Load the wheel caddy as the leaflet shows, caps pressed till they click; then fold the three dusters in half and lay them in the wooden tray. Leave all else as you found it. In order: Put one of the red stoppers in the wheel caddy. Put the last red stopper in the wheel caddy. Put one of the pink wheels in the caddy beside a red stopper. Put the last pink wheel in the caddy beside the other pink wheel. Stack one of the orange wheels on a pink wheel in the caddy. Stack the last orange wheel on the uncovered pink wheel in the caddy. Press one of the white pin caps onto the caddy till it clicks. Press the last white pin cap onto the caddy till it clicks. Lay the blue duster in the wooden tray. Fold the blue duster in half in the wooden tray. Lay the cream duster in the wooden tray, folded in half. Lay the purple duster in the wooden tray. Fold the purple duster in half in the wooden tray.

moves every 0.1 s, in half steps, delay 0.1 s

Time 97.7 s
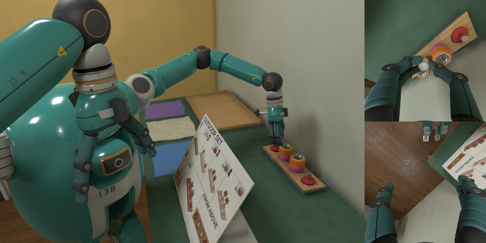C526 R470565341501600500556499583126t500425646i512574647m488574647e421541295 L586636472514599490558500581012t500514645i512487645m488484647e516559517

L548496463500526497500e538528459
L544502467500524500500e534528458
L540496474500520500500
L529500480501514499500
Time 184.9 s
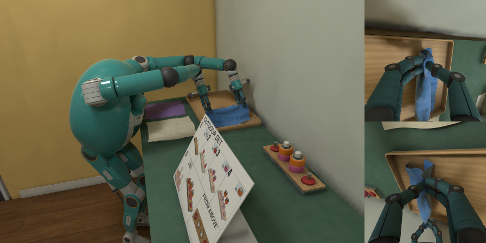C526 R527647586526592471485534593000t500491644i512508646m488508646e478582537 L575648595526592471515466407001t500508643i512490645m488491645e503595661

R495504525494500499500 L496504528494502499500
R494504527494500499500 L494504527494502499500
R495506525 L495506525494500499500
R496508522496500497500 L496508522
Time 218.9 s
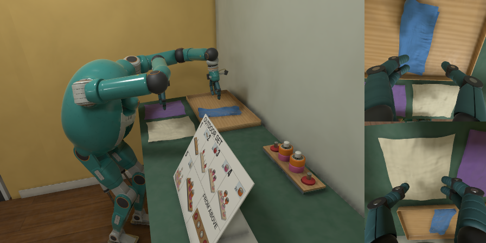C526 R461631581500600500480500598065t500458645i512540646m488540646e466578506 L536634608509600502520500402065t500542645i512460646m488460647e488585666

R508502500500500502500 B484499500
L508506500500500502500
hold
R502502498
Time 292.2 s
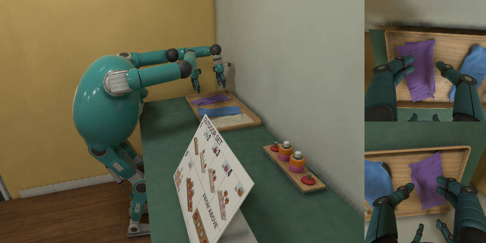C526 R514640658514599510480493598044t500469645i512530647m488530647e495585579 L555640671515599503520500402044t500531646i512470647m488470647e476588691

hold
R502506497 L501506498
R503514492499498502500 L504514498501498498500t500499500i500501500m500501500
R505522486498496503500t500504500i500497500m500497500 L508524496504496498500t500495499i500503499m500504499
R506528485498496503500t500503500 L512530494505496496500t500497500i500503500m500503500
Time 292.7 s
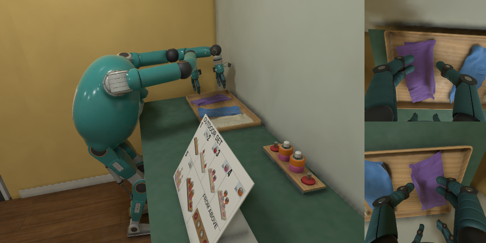C526 R514642657513599509479494598044t500469645i512530647m488530647e495586578 L555642671516599503521500402044t500531646i512470647m488470647e476589691

R507530483498494503500i500498500m500498500 L514534495504494495500t500496499m500503499
R507532483496494502500t500506499i500495499m500494499 L514534495504494495500t500498500i500502500m500502500
R507530483496494502500t500501500i500499500m500499500 L512534494505494496500t500497500m500502500
R506530485498496503500t500505499i500496499m500496499 L512532494505496496500t500494499i500504499m500505500
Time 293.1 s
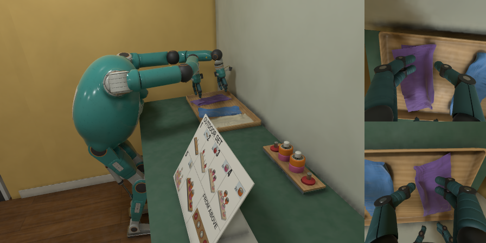C526 R516648654511599508475495597038t500472645i512527646m488527646e496590576 L558648670518598507524502403037t500527645i512473646m488473646e477592688

R506528485498496503500t500500501i500499500m500499500 L511530495502496497500t500499500i500501500m500501500
R505522486496496502500t500505499i500496499m500496499 L509524494502496497500t500495499i500505500m500504500
R504516491t500500501i500500501m500500501 L507518497t500502501i500501501m500500501
R502512494499498502500t500505499i500496500m500496500 L504512498501498498500
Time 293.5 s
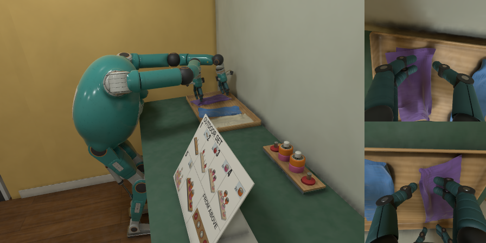C526 R517654650508599506472497596032t500475645i512524646m488524646e496593574 L560655668520597510528504404031t500523645i512475646m488476646e478595684

R501506496t500498501i500500501m500501501 Lm500499500
hold
hold
Ri500501500
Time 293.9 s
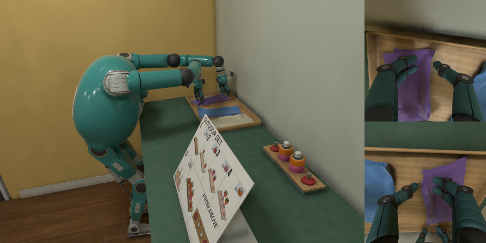C526 R517655649508600505471497596029t500476645i512523646m488523646e496594574 L561656668521597511528505404032t500525646i512476647m488476647e478596683

hold
R500502500 L500504500
R500506500 L500506500
R500510500 L500510500
R500512500 L500512500
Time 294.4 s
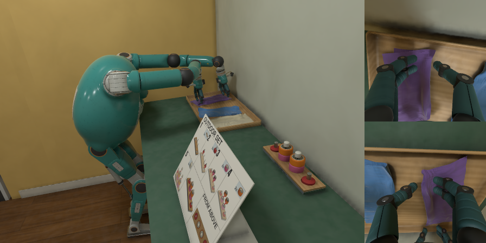C526 R517656649508600505471497596031t500475646i512524647m488524647e496594574 L561657668521597511528505404032t500525646i512476647m488476646e478596683

R500512500 L500514500
R500512500 L503514500
R498514499 L503512500
R498514499 L501512498
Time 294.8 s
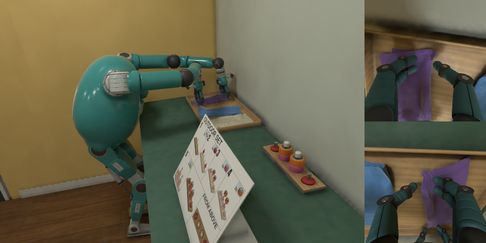C526 R517658649508600505471497596031t500475646i512524647m488524647e496596574 L561659668521597511529505404032t500525646i512476647m488476646e478597682

R500512500 L500512500
R500510500 L500510500
Re499496502 L500508500
R500504500
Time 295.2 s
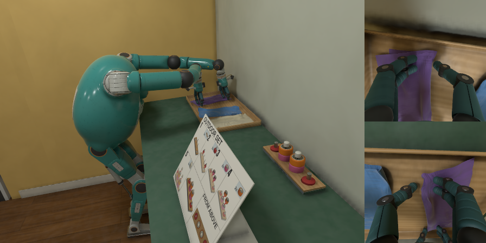C526 R517661649508600505471497596031t500475646i512524647m488524647e496597574 L561662668521597511528505404032t500525646i512476647m488476646e478599682

L500502500
hold
hold
hold
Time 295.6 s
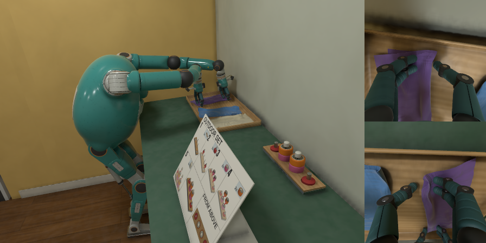C526 R517661649508600505471497596031t500475646i512524646m488524647e496597574 L561663668521597511528505404032t500525646i512476647m488476646e478599681

Rt500505500i500496500m500495500 Lt500495500i500506500m500505500
hold
Rt500505500i500496500m500495500 Lt500495500
Rt500505500i500495500m500495500 Lt500495500i500506500m500505500
Rt500505500m500495500 Lt500495500i500506500m500505500
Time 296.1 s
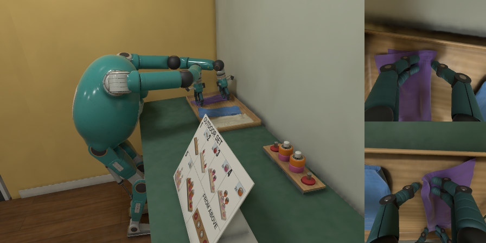C526 R517661649508600505471497596023t500480646i512520646m488519647e496596574 L561663668521597511528505404022t500520646i512481647m488481646e478599681

Rt500505500i500495500m500495500 Lt500495500i500506500
Rt500505500i500495500m500495500 Lt500495500i500506500m500505500
Rt500505500i500495500m500495500 Lt500495500i500506500m500505500
Rt500505500i500495500m500495500 Lt500495500i500506500
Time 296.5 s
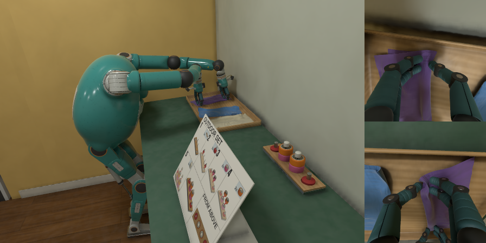C526 R517661649508600505471497596012t500486646i512516647m488514647e496596574 L561663668521597511528505404010t500514646i512488647m488486646e478599681

Rt500505500i500495500m500495500 Lt500495500i500506500m500505500
Rt500505500i500494500m500495500 Lt500495500i500506500m500505500
Rt500505500i500494500m500494500 Lt500495500i500506500m500505500
Rt500505500i500494500m500494500 Lt500495500i500506499m500505500
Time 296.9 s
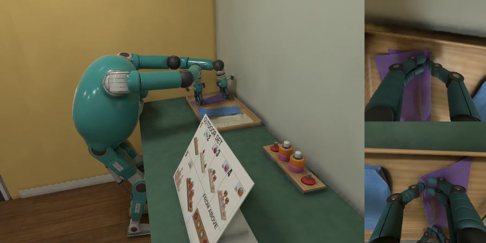C526 R517661649508600505471497596002t500491646i512512647m488509647e496596574 L561663668521597511528505404000t500509646i512494647m488491647e478599681

Rt500506499i500493499m500493499 Lt500495500m500505500
Rt500507499i500493499m500492499 Lt500494499m500505500
Rt500502499i500492499m500496498 Lm500505500
Rt500505498i500496499m500494498 Lt500496498i500504499m500503499
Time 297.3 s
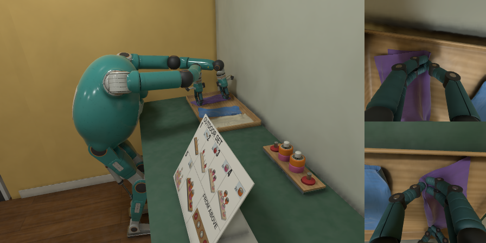C526 R517661649508600505471497596000t500492647i512509648m488508649e496596574 L561663668521597511528505404000t500504646i512497647m488495647e478599681

Rt500510496i500493497m500490496 Lt500492496i500508497m500506497
Rt500514494i500490495m500487495 Lt500488494i500511495m500509495
Rt500516493i500488495m500486494
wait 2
L500494500497500500500
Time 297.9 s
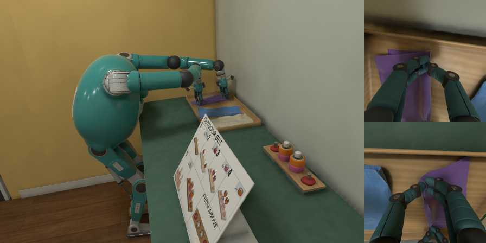C526 R517661649508600505471497596000t500493647i512508648m488508649e496596574 L561663668521597511528505404000t500502645i512500647m488497646e478599681

L499490502493500503500i500508496
L498490503t500498497i500501498m500501498
L498496503t500513500i500486500m500488500
Lt500518500i500480500m500481500
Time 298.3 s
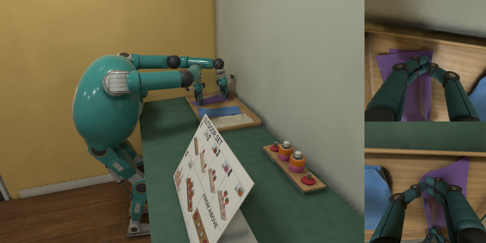C526 R517661649508600505471497596000t500493647i512508648m488508649e496596574 L561661668520598508528502404000t500502645i512499647m488497646e478598682

Lt500523501i500482500m500479501
L500504500t500516501i500484501
L500508500
L500508500m500497500
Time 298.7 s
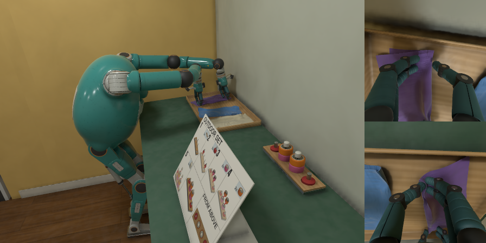C526 R517661649508600505471497596000t500493647i512508648m488508649e496596574 L561661669520598508528502404030t500524645i512479646m488476647e477598682

Li500497500
hold
hold
L500504500
L500506500
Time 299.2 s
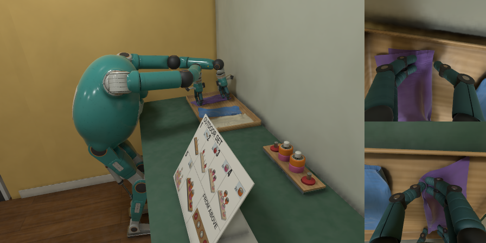C526 R517661649508600505471497596000t500493647i512508648m488508649e496596574 L561662669520598508528502404034t500526646i512475647m488475647e477598682

L500506500
L500504500
Ri500489495 L500504500
hold
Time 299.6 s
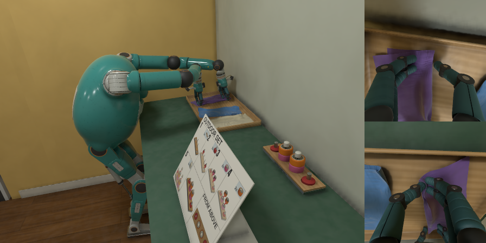C526 R517661649508600505471497596000t500493647i512508648m488508649e496596574 L561663669520598508528502404034t500526646i512475647m488475646e477599682

hold
Lt500495500i500505500m500505500
hold
Lt500495500i500505500
Lt500495500i500505500m500505500
Lt500495500i500505500m500505500
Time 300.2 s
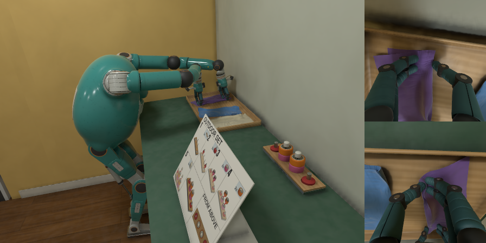C526 R517661649508600505471497596000t500493647i512508648m488508649e496596574 L561663669520598508528502404027t500522645i512479647m488477647e477599682

Lt500495500i500505500m500505500
Lt500495500i500505500m500505500
Lt500495500i500505500m500505500
Lt500495500i500505500m500505500
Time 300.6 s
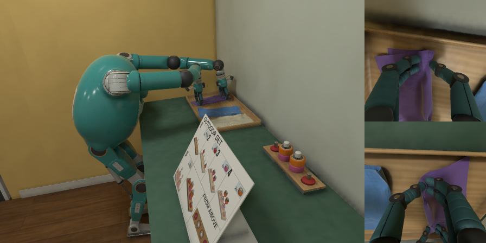C526 R517661649508600505471497596000t500493647i512508648m488508649e496596574 L561663669520598508528502404017t500516646i512484647m488481647e477599682

Lt500495500i500505500m500505500
Lt500495500i500506500m500506500
Lt500495500i500506500
Lt500495500i500506500m500506500
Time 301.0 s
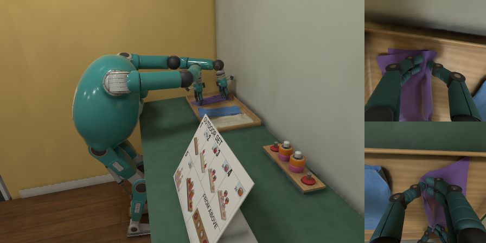C526 R517661649508600505471497596000t500493647i512508648m488508649e496596574 L560663669520598508528502404007t500511646i512490647m488484647e477599682

Lt500495500i500506500m500506500
Lt500495500i500506500m500506500
Lt500494499i500506499m500507499
Lt500498499m500508499
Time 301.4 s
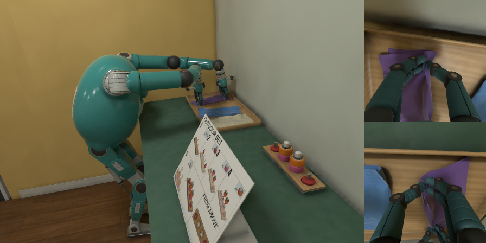C526 R517661649508600505471497596000t500493647i512508648m488508649e496596574 L561663669520598508528502404000t500507647i512494648m488487648e477599682

Lt500496498i500505498m500504498
Lt500492496i500508496m500507497
Lt500487494i500511495m500509496
Lt500485493i500512494m500511495
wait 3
R500496500 L500498500
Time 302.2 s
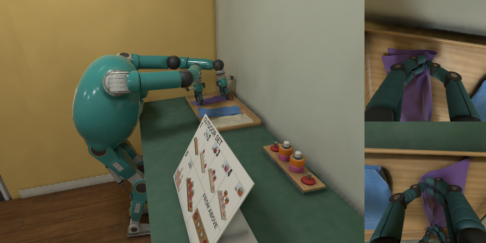C526 R517661649508600505471497596000t500493647i512508648m488508649e496596574 L561663669520598508528502404000t500507646i512495648m488490647e477599682

R500488500 L500488500
R500474503 L500474500m500510496
R499464504 L500464500
R497462508500502500500 L500460500497502500500
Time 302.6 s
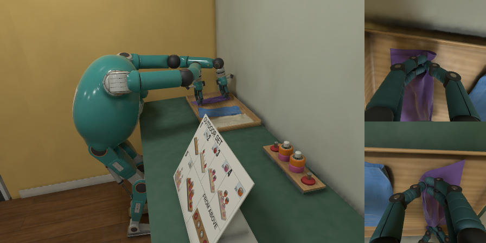C526 R517657650508600505471497596000t500493647i512508648m488508649e496595574 L561659668520598508528502404000t500505646i512495648m488493646e477598683

R497464510498504499500 L500460500497504500500
R495464514497506500500 L501460498500506500500
R493464513 L500462497500506500500
R495464511500504500500 L500462497
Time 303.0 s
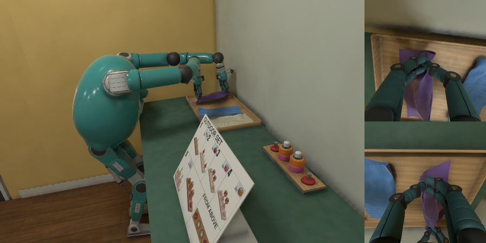C526 R516649652508600504474498597000t500493647i512508648m488508649e495591576 L561651668520598506525501403000t500505646i512495648m488493646e477593684

R497464508498506499500 L501462498500504500500
R496464505 L502462497500504500500
R499464502 L501462496
R500462500500502500500 L500464493500502500500
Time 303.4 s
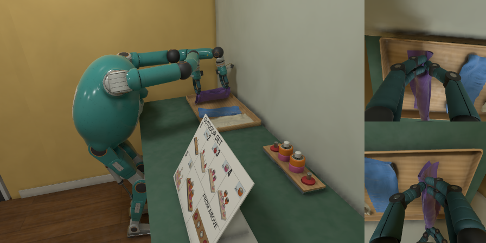C526 R515641653508600503477499597000t500493647i512508648m488508649e494586579 L561642668520598506523501403000t500505646i512495648m488493646e478589685

R500462500e499472504 L500462493
R499462502497504500500 L501462491497502500500
R499462502 L501464491497504500500
R497466500 L501466491
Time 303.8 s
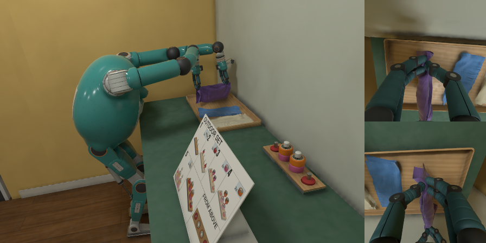C526 R515633653508600502479500598000t500493647i512508648m488508649e494581579 L561634666520598504521500402000t500505646i512495648m488493646e478585684

R498472499500502500500 L501472491
R501480498 L502482494
R502486501 L501488496
R500494500
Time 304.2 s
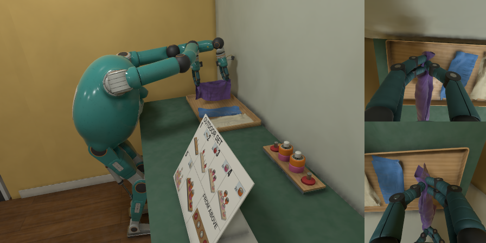C526 R515627653508600502480500598000t500493647i512508648m488508649e493578580 L561629664520598504520500402000t500505646i512495648m488493646e478581681

L500498500
hold
hold
hold
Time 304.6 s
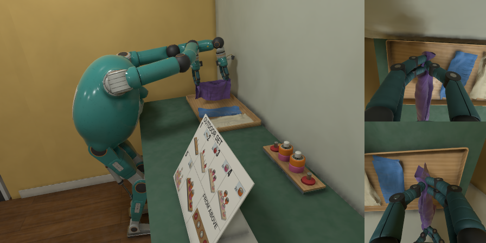C526 R515627653508600502480500598000t500493647i512508648m488508649e493577580 L561628664520598504520500402000t500505646i512495648m488493646e479581681

hold
hold
hold
hold
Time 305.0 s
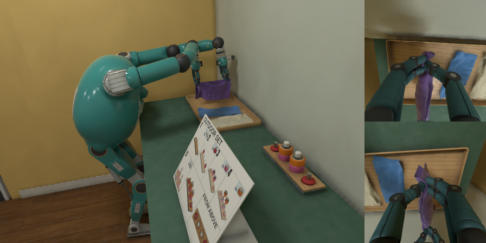C526 R515627653508600502480500598000t500493647i512508648m488508649e493577580 L561628664520598504520500402000t500505646i512495648m488493646e479581681

hold
hold
hold
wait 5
R503500490 L503500490501502498500
